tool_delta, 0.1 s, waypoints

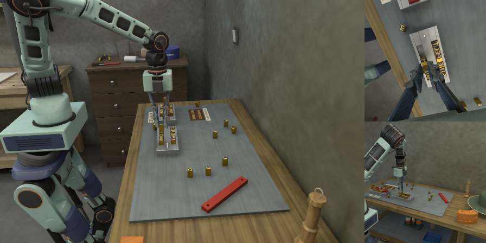R -90 419 865, 0 100 -1, 100 0 3, 15. Base. Camera 517, -1 44 90, 100 3 0

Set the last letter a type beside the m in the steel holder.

R517497503500501497494 B500500500
